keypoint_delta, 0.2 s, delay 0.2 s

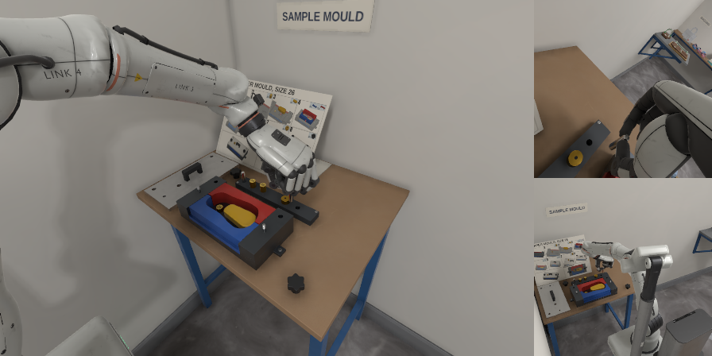R 37 424 507, 1 100 -1, 91 -2 -42, 0, tips 23 52 154, 26 78 157, 9 62 91, -14 58 82, -31 59 74. Base. Camera 525, -4 59 81, 100 6 0

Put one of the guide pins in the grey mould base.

R466496458503500497511498494t504517492i504483490m500502498r499503498l500501497 B500500500
